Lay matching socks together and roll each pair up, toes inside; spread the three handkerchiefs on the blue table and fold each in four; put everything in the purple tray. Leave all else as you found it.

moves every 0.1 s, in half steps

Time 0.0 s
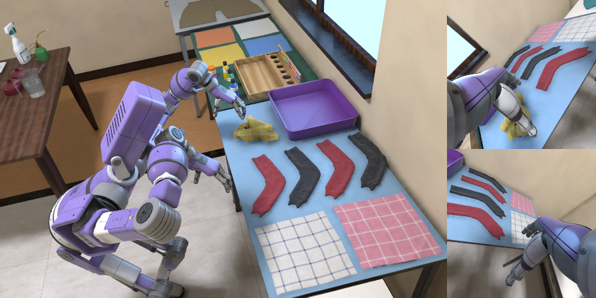C541 R461729466500600500597500476096t515488623i521606624m504606625r487607622e434686396 L476731561500600500403500524096t515512623i521394624m504394625r487393622e404732594

hold
R500496500 L500496500
R498486500e502496502 L500486500e504494499
R498474500e500486502 L498474500e506482499
R498462500e498476502 L498462500e504470499
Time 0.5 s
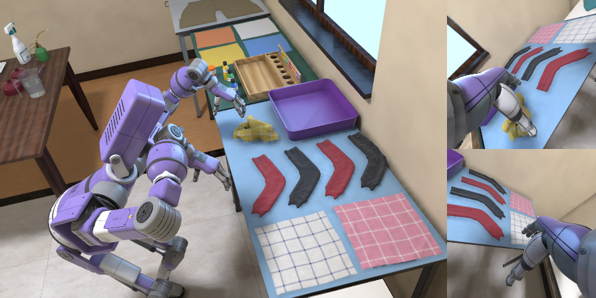C541 R461726466500600500597500476096t515488623i521606624m504606625r487607622e434685396 L476729561500600500403500524096t515512623i521394624m504394625r487393622e405730594

R500454500e496468503 L498454500500500500500e506462499
R500444500500500498500e492460503 L500442500e508452499
R500450500e492462501 L500450500e504456499
R500454500e494462501 L500456500e502458500
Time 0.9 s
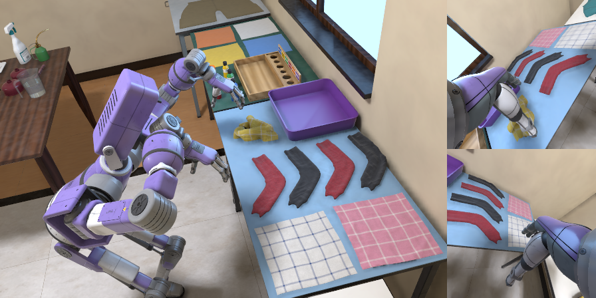C541 R461715466501600500597499476096t515488623i521606624m504606625r487607622e433677397 L475717561500600500403500524096t515512623i521394624m504394625r487393622e407721594

R500458500e494462501 L500458500e498460500
R500458500e494460501 L500458500e498458500
R500454500e494460501 L500454500e500454500
R502452500e492458501 L502452500e500454500
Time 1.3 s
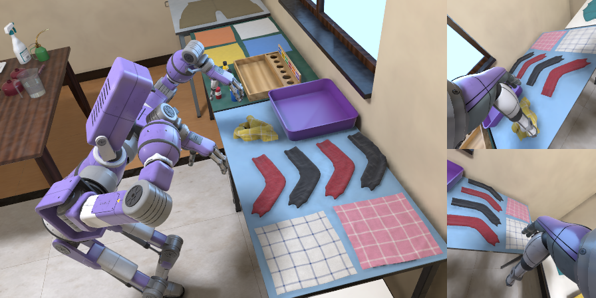C541 R461706466501600500597499476096t515488623i521606624m504606625r487607622e432669397 L475708561500600500403500524096t515512623i521394624m504394625r487393622e407712594

R502458500e494460501 L502456500e500458500
R500458500e494460501 L500456500e500458500
R500452500e494458501 L500452500e500454500
R500450500e494456501 L500452500e500454500
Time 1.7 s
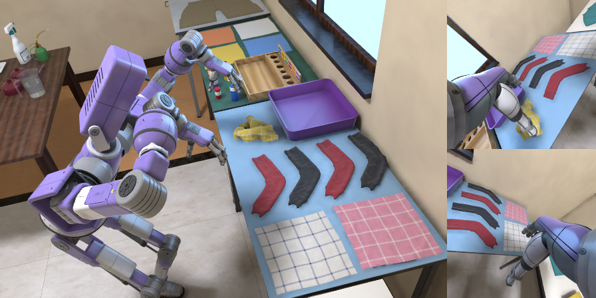C541 R461698466501600500597499476096t515488623i521606624m504606625r487607622e430660397 L475700561500600500403500524096t515512623i521394624m504394625r487393622e407703594

R500454500e494458501 L500454500e500456500
R500456500e494458501 L502456500e500456500
R500458500e494458501 L502456500e500456500
R502464500e494462499 L500464500e498462500
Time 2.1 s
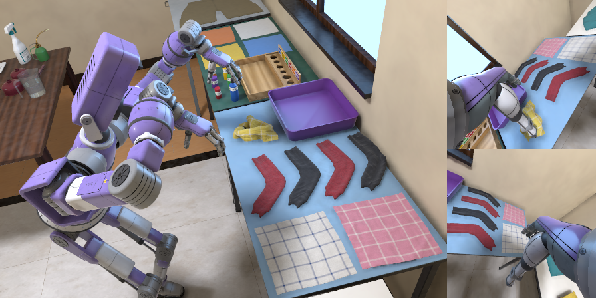C541 R461687466501600500597499476096t515488623i521606624m504606625r487607622e429652398 L476689561500600500403500524096t515512623i521394624m504394625r487393622e407693594

R502474500500500502500e496470499 L500474500e498472498
R500488500e500486498 L500488500e500488498
Re502498500 L502496500e504498497
R500502500
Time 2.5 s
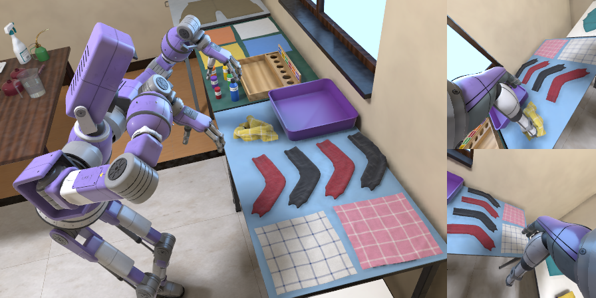C541 R461684466500600500597500476096t515488623i521606624m504606625r487607622e429648397 L476686561500600500403500524096t515512623i521394624m504394625r487393622e407690594

R500498500
hold
hold
B502500502
B510502507
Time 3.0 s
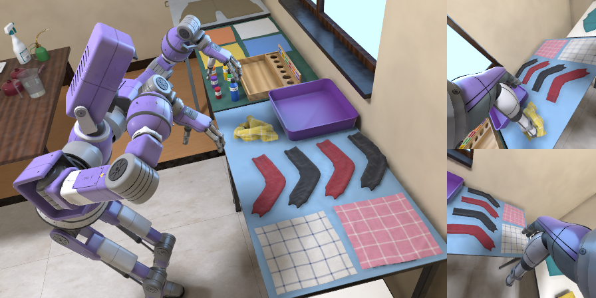C541 R461684466500600500597500476096t515488623i521606624m504606625r487607622e429648397 L476686561500600500403500524096t515512623i521394624m504394625r487393622e407690594

B521504514
B532506522
B542508528
B551510535
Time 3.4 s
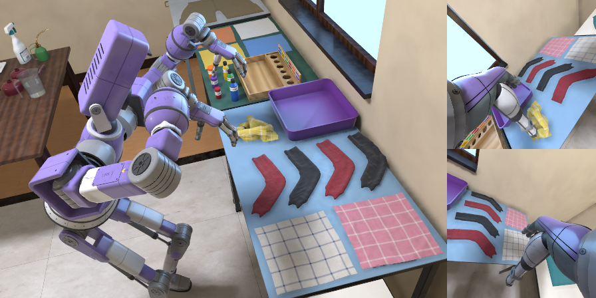C541 R471684470500600500598500481096t515488623i521606624m504606625r487607622e445648401 L481686566501600500402500519096t515512623i521394624m504394625r487393622e413690596

B559511540
B564513544
B566514546
B568514548
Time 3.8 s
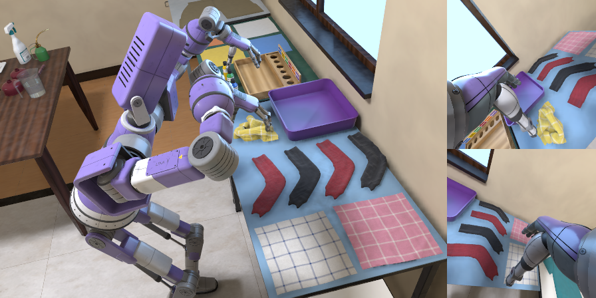C541 R496684482500600500600500492096t515488623i521606624m504606625r487607622e480648412 L495686579500600500400500508096t515512623i521394624m504394625r487393622e424690601

B568514547
B567514546
B563513543
B557511539
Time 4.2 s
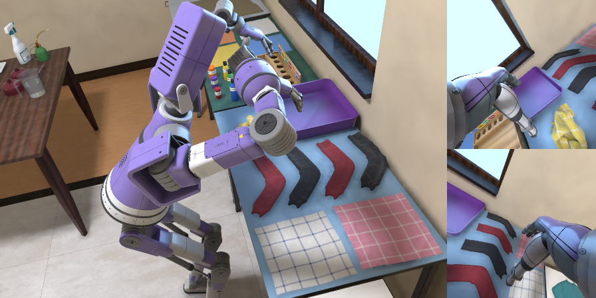C541 R526684503500600500600500507096t515488623i521606624m504606625r487607622e516648428 L510686598500600500400500493096t515512623i521394624m504394625r487393622e435690609

B549510534
B539508528
B530506521
B519503514
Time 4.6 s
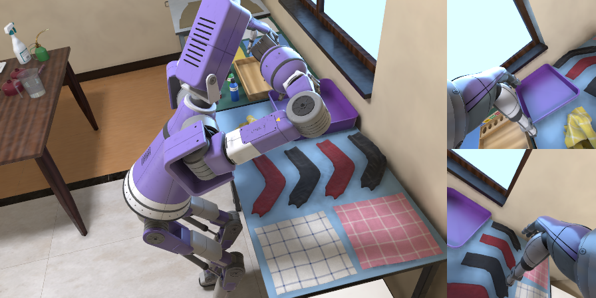C541 R541684517500600500599500516096t515488623i521606624m504606625r487607622e537648442 L517686611500600500401500484096t515512623i521394624m504394625r487393622e441690614

B508501505
hold
hold
hold
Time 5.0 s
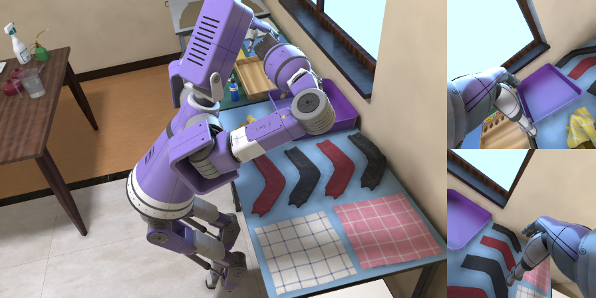C541 R542684518500600500599500517096t515488623i521606624m504606625r487607622e539648443 L517686611500600500401500484096t515512623i521394624m504394625r487393622e442690615

hold
hold
hold
hold
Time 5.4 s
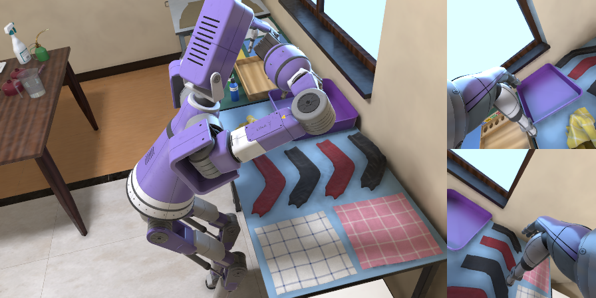C541 R542684518500600500599500517096t515488623i521606624m504606625r487607622e539648443 L518686612500600500401500484096t515512623i521394624m504394625r487393622e442690615

hold
R496504503501498504500
R489512506504498511500
R477520510510496521500e505512491
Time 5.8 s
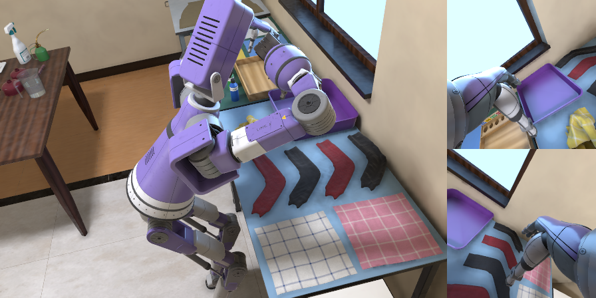C541 R541685519497600501598503517096t515488623i521606624m504606625r487607622e540649443 L518686612500600500401500484096t515512623i521394624m504394625r487393622e442690615

R468524512513494530500e505516485
R456526516517492540500e507522482
R445526520521494549500e511532480
R433520524526494556500e510536478
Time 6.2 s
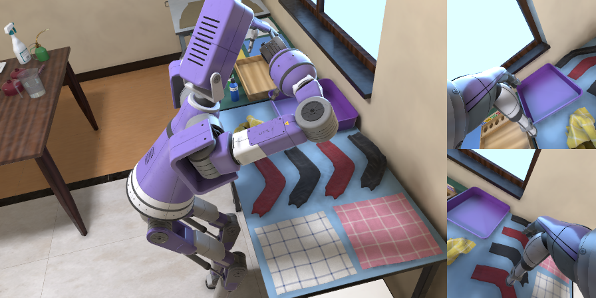C541 R531690522470595511594526523096t515488623i521606624m504606625r487607622e541654440 L518686612500600500401500484096t515512623i521394624m504394625r487393622e442690615

R425508525530496566500e510540474
R421492526533500573500e509546472
R419472527537504583500e509552468
R423448526541510592500e506556462
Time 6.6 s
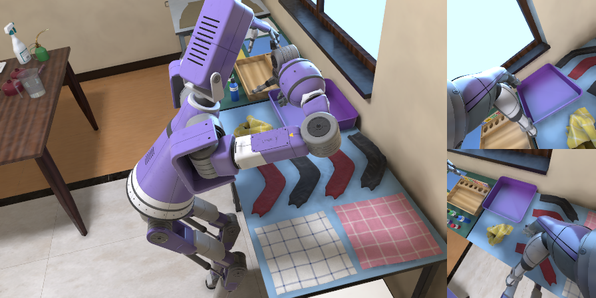C541 R513687529429563530570563534096t515488623i521606624m504606625r487607622e543663434 L518686612500600500401500484096t515512623i521394624m504394625r487393622e442690615

R441426523542516598500e502560457
R467404520541522604500e499562460
R499386514540530613500e496570454
R540376507537536619500e491572451
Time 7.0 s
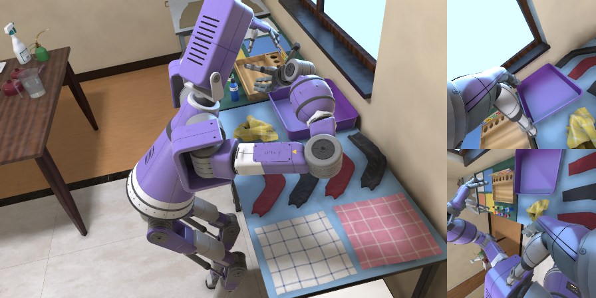C541 R504666534414492551521585549096t515488623i521606624m504606625r487607622e544675426 L518686612500600500401500484096t515512623i521394624m504394625r487393622e442690615

R585384497534542624500e486570454
R629402485529546627500e481566451
R668436472523550632500e475568450
R692482460517552629500e471566450
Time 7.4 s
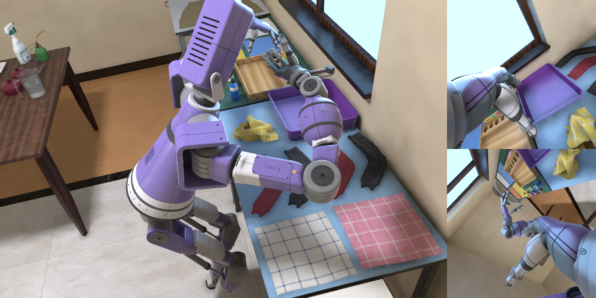C541 R530644532473426561468567567096t515488623i521606624m504606625r487607622e540688416 L518686612500600500401500484096t515512623i521394624m504394625r487393622e442690615

R708528445511554632500e467560449
R701582432505554631500
R681630423498552628500
R655670411493550629500e457546455
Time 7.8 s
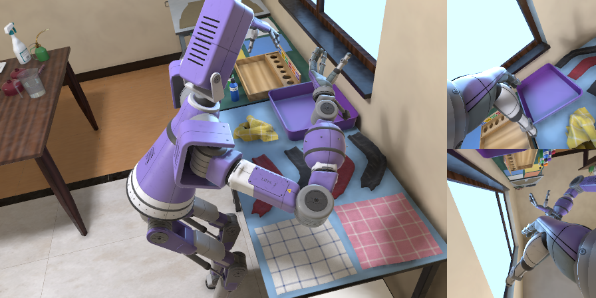C541 R570654521554435554453530583096t515488623i521606624m504606625r487607622e533699406 L518686612500600500401500484096t515512623i521394624m504394625r487393622e442690615

R618696408490546628500e458542461
R578700413490542628500e466534471
R551676424498542624500
R530640442507542617500
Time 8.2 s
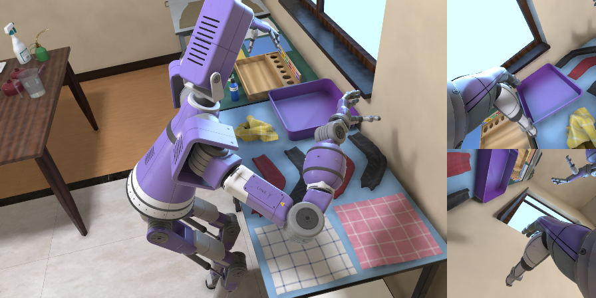C541 R595700501594521527473496596096t515488623i521606624m504606625r487607622e526705399 L518686612500600500401500484096t515512623i521394624m504394625r487393622e442690615

R512612455509542610500
R493594463510540602500
R478578467509538594500
R467566473507536584500
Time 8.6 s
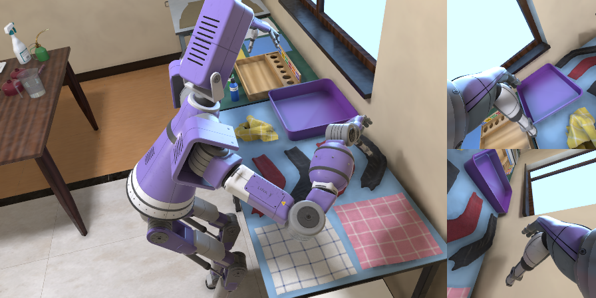C541 R593723492560580507511483598096t515488623i521606624m504606625r487607622e528706402 L518686612500600500401500484096t515512623i521394624m504394625r487393622e442690615

R463550476505534576500
R466536482503530564500
R469526485502528555500
R474516488499522541500
